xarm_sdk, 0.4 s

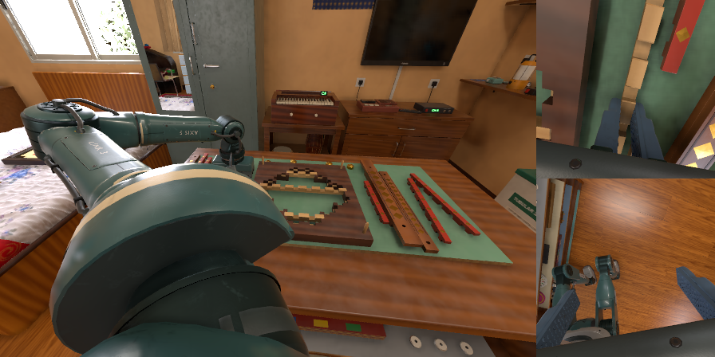R 350 -329 1141, 0 0 -100, 0 -100 0, 110. L 181 580 827, 1 1 -100, -87 50 0, 13. Base. Head 66 35. Camera 65 80 1229, 34 75 -57, 91 -41 0
right.set_servo_cartesian([350.2, -329.0, 1141.4, -180.0, 0.0, 0.0])
right.set_gripper_position(850)
left.set_servo_cartesian([181.5, 579.8, 827.2, -179.9, 0.7, -120.1])
left.set_gripper_position(101)
base.move(0.0, 0.0, 0.0)
head.move(65.8, 34.8)

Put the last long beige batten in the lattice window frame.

right.set_servo_cartesian([350.1, -328.8, 1141.6, -180.0, 0.0, 0.0])
left.set_servo_cartesian([184.3, 578.0, 893.0, -180.3, 0.3, -118.5])
left.set_gripper_position(55)
